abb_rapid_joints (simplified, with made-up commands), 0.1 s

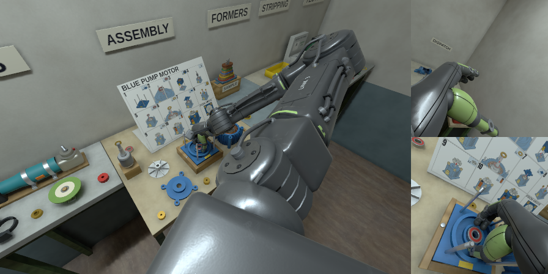R joints 47 110 -90 125 22 -36 97, 285 -508 883, 3 3 -100, 83 -56 0, 35, tips 15 21 125, 24 72 126, 6 70 124, -10 42 56, -22 42 51. L joints 12 109 28 136 43 -73 150, 432 335 1412, 95 -26 -16, -30 -91 -29, 96, tips 15 12 123, 21 -106 124, 4 -106 125, -13 -107 122, -28 -104 102. Torso joints 456. Base. Head -65 45. Camera 54 -74 1428, 30 -64 -71, -91 -43 0
T_ROB_R: MoveAbsJ [46.6,109.7,-90.1,124.6,22.1,-35.5,96.8], v10, fine, tool0;
T_ROB_R: g_MoveTo 34.6;
T_ROB_R: Set_thumb [14.9,21.0,124.8];
T_ROB_R: Set_index [23.7,71.6,125.5];
T_ROB_R: Set_middle [6.1,69.7,124.2];
T_ROB_R: Set_ring [-10.4,42.2,55.9];
T_ROB_R: Set_little [-22.1,41.6,50.8];
T_ROB_L: MoveAbsJ [12.0,108.8,27.9,136.3,43.2,-73.0,149.7], v10, fine, tool0;
T_ROB_L: g_MoveTo 96.0;
T_ROB_L: Set_thumb [15.0,12.0,123.1];
T_ROB_L: Set_index [21.1,-105.6,124.2];
T_ROB_L: Set_middle [4.0,-106.2,125.3];
T_ROB_L: Set_ring [-12.6,-106.9,121.5];
T_ROB_L: Set_little [-28.2,-104.4,102.2];
Set_torso [456.4];
Set_base [0.0,0.0,0.0];
Set_head [-64.8,45.4];

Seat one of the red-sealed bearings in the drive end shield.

T_ROB_R: MoveAbsJ [46.3,109.9,-89.3,125.2,22.8,-36.5,96.1], v40, fine, tool0;
T_ROB_R: g_MoveTo 36.2;
T_ROB_R: Set_thumb [15.0,20.9,124.8];
T_ROB_R: Set_index [23.8,71.3,125.7];
T_ROB_R: Set_middle [6.1,73.3,125.1];
T_ROB_R: Set_ring [-10.1,42.1,56.1];
T_ROB_R: Set_little [-21.6,41.7,51.0];
Set_base [-0.1,-0.2,0.0];
